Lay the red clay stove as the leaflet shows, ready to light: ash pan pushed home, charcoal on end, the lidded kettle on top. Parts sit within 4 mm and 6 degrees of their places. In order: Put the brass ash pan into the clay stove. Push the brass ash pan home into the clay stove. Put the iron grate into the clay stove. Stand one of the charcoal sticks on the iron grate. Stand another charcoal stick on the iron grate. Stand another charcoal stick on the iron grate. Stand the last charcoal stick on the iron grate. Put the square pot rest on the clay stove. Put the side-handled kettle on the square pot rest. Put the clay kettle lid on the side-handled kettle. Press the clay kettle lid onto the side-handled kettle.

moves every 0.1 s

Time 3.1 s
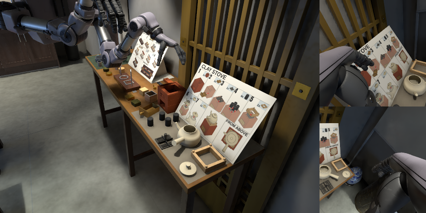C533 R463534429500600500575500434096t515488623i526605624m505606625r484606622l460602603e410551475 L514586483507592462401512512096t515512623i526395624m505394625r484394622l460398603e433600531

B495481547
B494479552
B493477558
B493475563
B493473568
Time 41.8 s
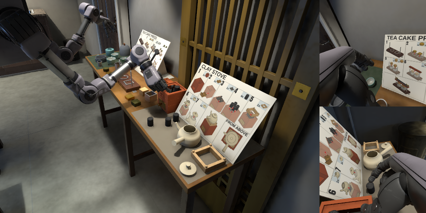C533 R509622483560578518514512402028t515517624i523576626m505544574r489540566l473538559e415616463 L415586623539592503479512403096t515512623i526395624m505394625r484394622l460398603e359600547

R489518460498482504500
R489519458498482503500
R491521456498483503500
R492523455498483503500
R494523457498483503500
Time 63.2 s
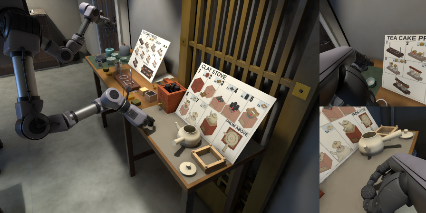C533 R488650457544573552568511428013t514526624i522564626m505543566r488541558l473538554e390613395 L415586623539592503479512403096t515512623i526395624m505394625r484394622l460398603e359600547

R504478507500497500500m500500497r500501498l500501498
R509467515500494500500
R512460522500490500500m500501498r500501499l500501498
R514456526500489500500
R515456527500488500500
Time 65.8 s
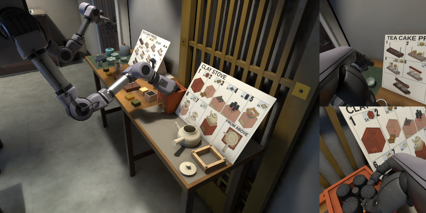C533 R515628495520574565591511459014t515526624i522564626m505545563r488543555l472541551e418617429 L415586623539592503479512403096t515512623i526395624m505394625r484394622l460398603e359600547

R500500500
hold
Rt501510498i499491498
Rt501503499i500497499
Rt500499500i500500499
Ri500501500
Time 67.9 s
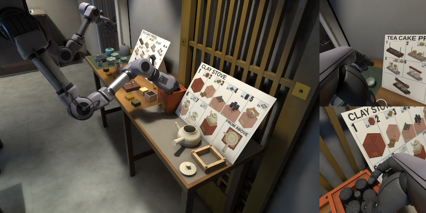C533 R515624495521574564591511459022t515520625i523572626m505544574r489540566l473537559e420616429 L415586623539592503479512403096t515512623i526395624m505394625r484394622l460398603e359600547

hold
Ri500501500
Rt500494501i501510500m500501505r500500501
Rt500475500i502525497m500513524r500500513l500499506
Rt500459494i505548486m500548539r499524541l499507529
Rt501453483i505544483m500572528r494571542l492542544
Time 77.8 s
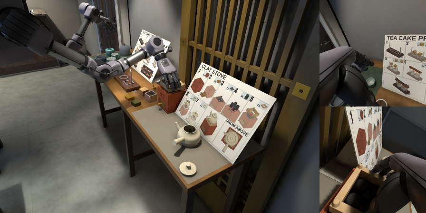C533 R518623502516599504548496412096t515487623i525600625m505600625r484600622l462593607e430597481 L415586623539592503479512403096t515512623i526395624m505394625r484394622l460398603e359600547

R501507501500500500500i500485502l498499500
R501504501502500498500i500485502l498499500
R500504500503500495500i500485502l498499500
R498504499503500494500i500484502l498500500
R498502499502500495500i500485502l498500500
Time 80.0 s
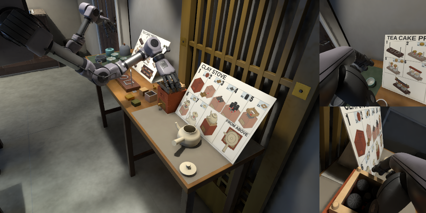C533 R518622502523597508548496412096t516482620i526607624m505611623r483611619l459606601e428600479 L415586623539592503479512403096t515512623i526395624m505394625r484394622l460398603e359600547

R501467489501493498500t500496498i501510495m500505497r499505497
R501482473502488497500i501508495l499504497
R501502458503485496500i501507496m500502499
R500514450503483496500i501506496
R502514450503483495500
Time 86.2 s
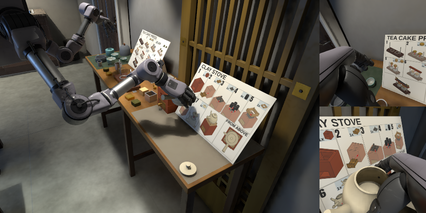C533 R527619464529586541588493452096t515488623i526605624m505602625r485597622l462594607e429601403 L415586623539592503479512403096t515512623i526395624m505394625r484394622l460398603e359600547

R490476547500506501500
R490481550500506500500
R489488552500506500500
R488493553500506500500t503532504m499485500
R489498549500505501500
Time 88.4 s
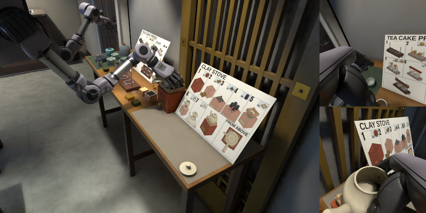C533 R517619502533587536580494440096t515487623i526606624m505602625r485597622l462594607e419614460 L415586623539592503479512403096t515512623i526395624m505394625r484394622l460398603e359600547

hold
R500501500t501515504i499491503m500493501l500501500
Rt499500500i500499500m500500501l500501500
Rt500501500i500499500m500501500r500501500
Rt500501500i500498500
Ri500500499m500502499r500502500l500502499
Rt501502501i500503498m500502500r500502500
Rt501498499i501505496m500505499r500505500l499505498
Rt501495497i501509494m500509497r499512498l498508496
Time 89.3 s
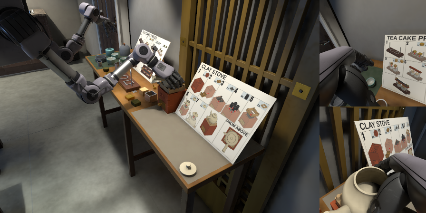C533 R517619502533587536580494440096t515483621i526609623m505605625r484600622l462595607e419614460 L415586623539592503479512403096t515512623i526395624m505394625r484394622l460398603e359600547

Rt500493496i501510492m500509496r499513496l497513492
Rt500497498i501506496r499509496l497511493
Rt500501500i500501500
Ri500497502l499505496
Ri500496503
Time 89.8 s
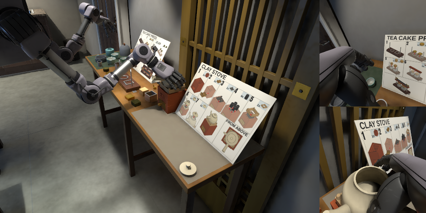C533 R517619502533587536580494440096t516480619i527617618m505614621r483614617l459606601e419614460 L415586623539592503479512403096t515512623i526395624m505394625r484394622l460398603e359600547

hold
R499494499i500498502
R498484498
R497472497
R497464496500501500500
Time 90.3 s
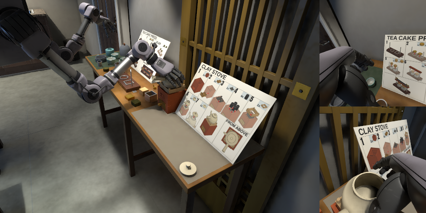C533 R516613501533587536580494440096t516480619i527613620m505614621r483614617l459606600e420613461 L415586623539592503479512403096t515512623i526395624m505394625r484394622l460398603e359600547

R497465489500505501500
R500474479501509501500
R502489466502513501500
R503504457502514501500
R503514451502515502500
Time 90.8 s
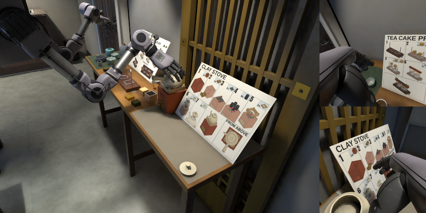C533 R517603488538587532569497427096t516480619i527613620m505614621r483614617l459606600e426611455 L415586623539592503479512403096t515512623i526395624m505394625r484394622l460398603e359600547

R504517449502516502500
R504516451502515501500
R504517450502516501500
R504517450502515501500
R504517449502516500500
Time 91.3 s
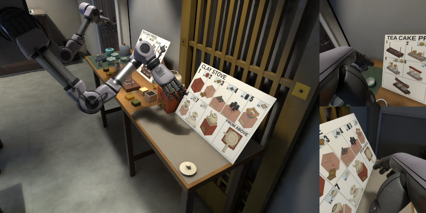C533 R519612461544587524545502411096t516480619i527613620m505614621r483614617l459606600e429610430 L415586623539592503479512403096t515512623i526395624m505394625r484394622l460398603e359600547

R504516449502516500500
R504516451502515500500
R504516451502515500500
R503517450502515500500
R504516450502515500500
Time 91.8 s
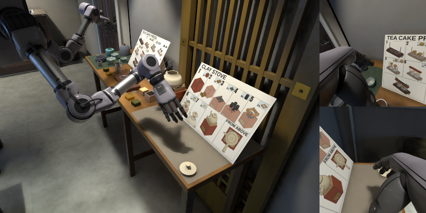C533 R522621435550585515519506402096t516480619i527613620m505614621r483614617l459606600e430601405 L415586623539592503479512403096t515512623i526395624m505394625r484394622l460398603e359600547

R504516450502516500500
R504517451503515500500
R504519451502515500500
R504520453502514500500
R503524453502513499500
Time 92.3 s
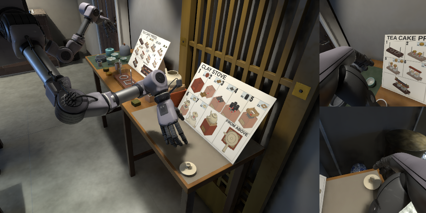C533 R525630409553585505492511401096t516480619i527613620m505614621r483614617l459606600e431588390 L415586623539592503479512403096t515512623i526395624m505394625r484394622l460398603e359600547

R503524455501511499500
R502524460501509500500
R502522467501508500500
R502516477501505499500
R501509488500503499500
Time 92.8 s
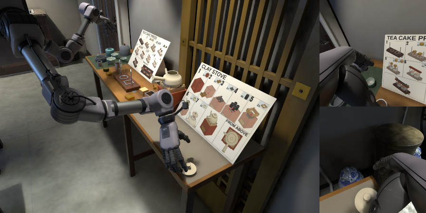C533 R526642389554584498477513404096t516480619i527613620m505614621r483614617l459606600e430587387 L415586623539592503479512403096t515512623i526395624m505394625r484394622l460398603e359600547

hold
hold
hold
Ri500499500m500499500
Rt500502501i500497501m500484502r501491502
Rt499504503i499495503m500454492r503461500l504482507
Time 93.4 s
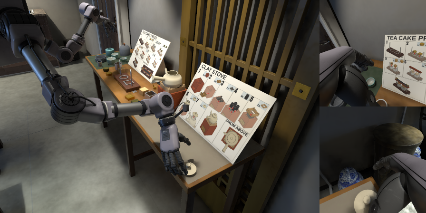C533 R526643388554584497475513404096t516481619i527612621m505609622r483611618l459606600e430587388 L415586623539592503479512403096t515512623i526395624m505394625r484394622l460398603e359600547

Rt499506504i499494504m500436465r505435478l511447500
Rt500507503i500494503m500454457r504442453l513434471
Rt500504502m500481468r502470456l508457453
Rm500495485r500493476l502486465
Rm500498494r500499493l500500485
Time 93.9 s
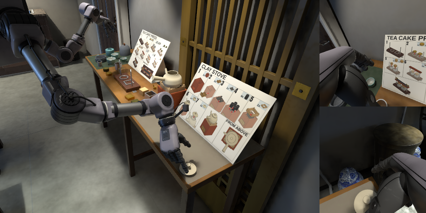C533 R526643388554584497475513404072t515487623i526605625m505545578r489540572l473537564e430587388 L415586623539592503479512403096t515512623i526395624m505394625r484394622l460398603e359600547

Rm500499497r500500495
R501504500t500505502i500497501l500501498
R503510500t500509502i499493501l500500499
R503517500t500511501i499491501r500500499
R504521500t500511500i499490500
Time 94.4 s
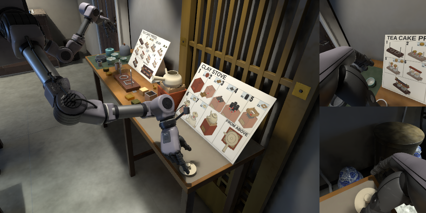C533 R527646388554584497475513404060t515495624i525597626m505544575r489540567l473537560e429591392 L415586623539592503479512403096t515512623i526395624m505394625r484394622l460398603e359600547

R503520500t500508500i499491500
R501515500500500500500i499490499
R500508500t500502499i499490500
Rt500505500i499490500
Rt500509500i499490500
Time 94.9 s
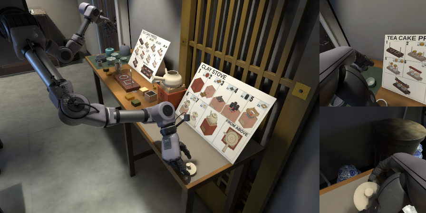C533 R528653388554584498475513404042t515505625i524581626m505544575r489540566l473537560e429596397 L415586623539592503479512403096t515512623i526395624m505394625r484394622l460398603e359600547

Rt500509500i499489500
Rt500508500i499489500
Rt500508500i500495500
Rt500508500i500496500
Rt500509500
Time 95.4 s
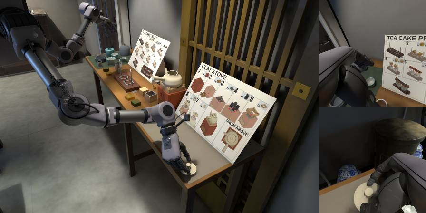C533 R528653388554584497475513404022t515519625i522568626m505544575r489540566l473537560e429596397 L415586623539592503479512403096t515512623i526395624m505394625r484394622l460398603e359600547

Rt500501499i500496499
Rt500506498i499492498m500500498r500501498l500500498
Rt500503500i500501500m500500499r500501500l500501500
Rt500502500i500501500l500501500
Rt500505499i500497499m500500499r500500499l500500499
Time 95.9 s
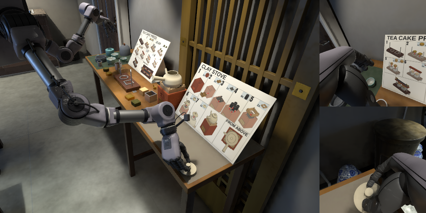C533 R528653388554584497475513404013t515526624i522565625m505544573r489541566l473538559e429596397 L415586623539592503479512403096t515512623i526395624m505394625r484394622l460398603e359600547

Rt499500500i500501500m500500501r500499500l500499500
Rt500503501i500499501
Rt500502501i500499501l500500501
Rt500504500
Rt500505500i500495500
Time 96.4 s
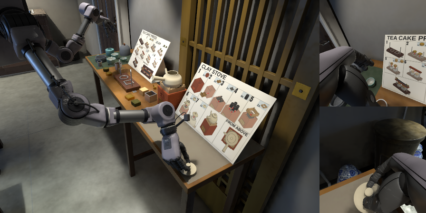C533 R528653388554584497475513404008t515530624i522562625m505544574r489540566l473537559e429596397 L415586623539592503479512403096t515512623i526395624m505394625r484394622l460398603e359600547

Rt500505500
Rt500499500
Rt501504498i500496498m500500499
Rt501509497i499492497m500500497r500501498l500500498
Rt501513496i499490496r500500497
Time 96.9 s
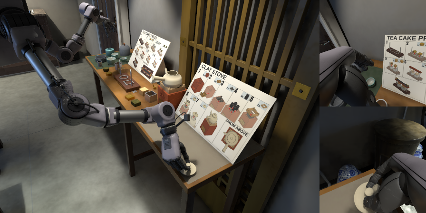C533 R528653388554584497475513404005t515532624i522559625m505544573r489540565l473538559e429596397 L415586623539592503479512403096t515512623i526395624m505394625r484394622l460398603e359600547

Rm500500497r500500497l500500497
Rt502511497m500500497r500500497
Rm500500497r500500497l500500498
Rm500500497r500500497l500500498
hold
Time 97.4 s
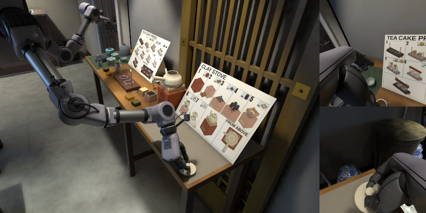C533 R528653388554584497475513404003t514533624i522559625m505544568r489540560l473538555e429596397 L415586623539592503479512403096t515512623i526395624m505394625r484394622l460398603e359600547

Rm500500497r500501497l500501498
R500495502500499500500
R500486507500497500500m500500497r500501498l500501498
R499478518500493500500
R497474531501488500500m500501498r500501499l500501498
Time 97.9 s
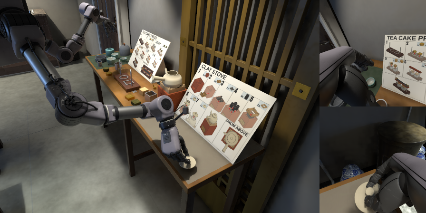C533 R527647393554584501482513402003t514533624i522559625m505544564r488541557l473539552e429593393 L415586623539592503479512403096t515512623i526395624m505394625r484394622l460398603e359600547

R496472540501484500500
R496471543500483500500
R497471545500483500500
R497471544500483501500
R497470544500483501500
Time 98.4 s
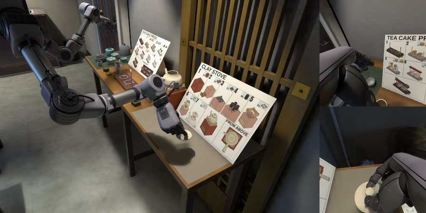C533 R525631416551584517512513402004t514533624i522559625m505545563r488542556l472540551e429587387 L415586623539592503479512403096t515512623i526395624m505394625r484394622l460398603e359600547

R497470544501483500500t504510497i499489496r500501499l500501500
R497472543501483500500
R497471544500483500500
R497472544500483500500
R497471545501483500500
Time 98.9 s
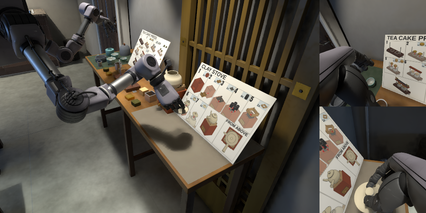C533 R523616440544584532541513410004t515533624i521559625m505545563r488543555l472540551e432588391 L415586623539592503479512403096t515512623i526395624m505394625r484394622l460398603e359600547

R498470544500483500500
R498471544500484500500
R497473545500484500500
R497475546501484500500
R497479547501484500500
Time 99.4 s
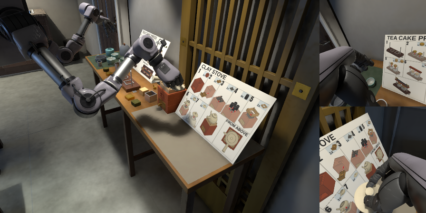C533 R520602464532584544566514426004t515533624i521559625m505545563r488543555l472540551e436599410 L415586623539592503479512403096t515512623i526395624m505394625r484394622l460398603e359600547

R497484548500485499500
R496488552500485499500
R496493553500486500500
R497496552500487500500
R497499547500489500500
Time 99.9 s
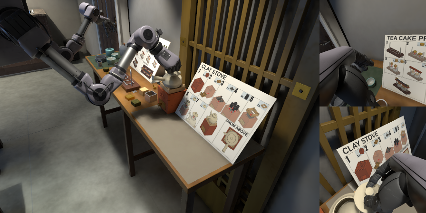C533 R518597491520584550583513445004t515533624i521559625m505545563r488543555l472540551e436606441 L415586623539592503479512403096t515512623i526395624m505394625r484394622l460398603e359600547

R497500539500491500500
R498500527500494500500
R499500515501497499500
hold
Rt501510497
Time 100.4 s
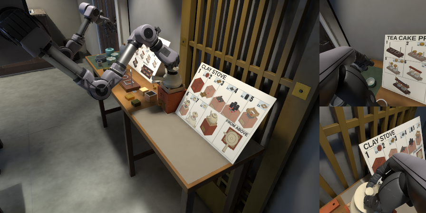C533 R517597501517584552587513452004t515533624i521559625m505545563r488543555l472540551e433606454 L415586623539592503479512403096t515512623i526395624m505394625r484394622l460398603e359600547

R500500500500500500500
hold
R500502501
R499506501499500501500
R499509501
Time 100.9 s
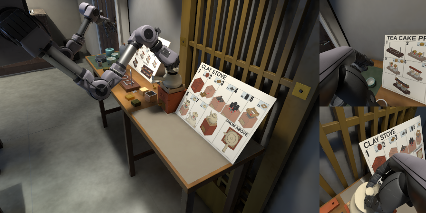C533 R517599502516584551586513451004t514533624i521559625m505545563r488543555l472540551e433607454 L415586623539592503479512403096t515512623i526395624m505394625r484394622l460398603e359600547

R499509501
R500508500t503510498
R500507500
R500505499
hold
